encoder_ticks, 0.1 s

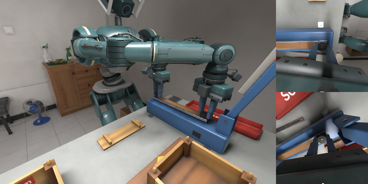R joints 91 2 -93 49 -88 89 -26, 578 -13 887, 0 -1 -100, 96 -29 0, 25. L joints 87 15 -89 110 -93 92 -10, 349 -9 886, 1 2 -100, -97 26 0, 26. Torso joints 327. Base. Camera 713 -455 1149, -69 60 -40, 66 75 -2
3078,2067,991,2605,1048,3056,1755,25,3040,2215,1037,3299,994,3097,1937,26,327,0,0,2048

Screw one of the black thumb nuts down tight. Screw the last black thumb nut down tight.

3078,2067,991,2604,1048,3056,1761,13,3040,2215,1037,3299,993,3097,1922,13,327,0,0,2048
